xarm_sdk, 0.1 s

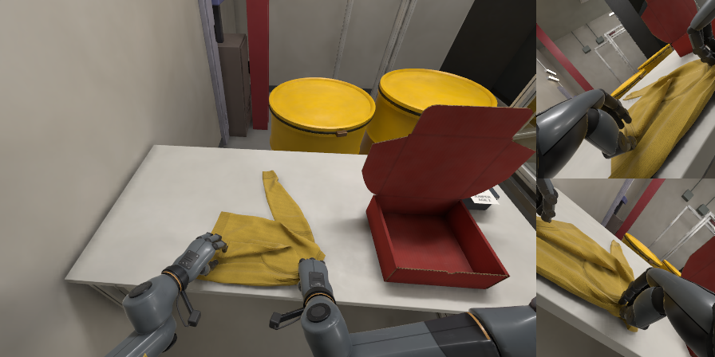R 388 -57 26, 24 1 -97, 97 2 24, 0, tips 16 43 121, 24 57 125, 6 58 125, -13 52 121. L 418 186 42, 46 -17 -87, -82 29 -49, 24, tips 17 -27 124, 25 -67 125, 6 -67 125, -14 -67 121. Base. Head 7 46. Camera 130 10 668, 69 8 -72, 12 -99 0
right.set_servo_cartesian([387.7, -56.5, 25.6, 165.9, -0.3, 91.3])
right.set_gripper_position(0)
right.move_thumb(15.5, 43.5, 121.2)
right.move_index(24.4, 57.5, 124.8)
right.move_middle(5.6, 58.3, 124.8)
right.move_ring(-13.0, 51.8, 121.4)
left.set_servo_cartesian([418.2, 185.5, 41.7, -150.7, -0.4, -109.4])
left.set_gripper_position(211)
left.move_thumb(16.6, -26.8, 123.6)
left.move_index(25.3, -67.1, 124.7)
left.move_middle(5.6, -67.2, 124.6)
left.move_ring(-14.4, -67.4, 120.8)
base.move(0.0, 0.0, 0.0)
head.move(6.8, 45.8)

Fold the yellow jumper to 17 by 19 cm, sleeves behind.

right.set_servo_cartesian([387.7, -56.5, 25.5, 165.9, -0.3, 91.3])
right.move_thumb(20.4, 66.4, 109.8)
right.move_index(22.5, 40.3, 117.7)
right.move_middle(5.6, 49.3, 120.4)
right.move_ring(-13.1, 52.3, 121.3)
left.set_servo_cartesian([416.9, 185.4, 51.4, -152.6, -0.5, -107.7])
left.set_gripper_position(270)
left.move_thumb(16.7, -24.7, 123.5)
left.move_index(25.3, -69.1, 124.7)
left.move_middle(5.6, -70.0, 124.7)
left.move_ring(-14.3, -69.4, 120.7)
base.move(-0.1, 0.0, 0.0)
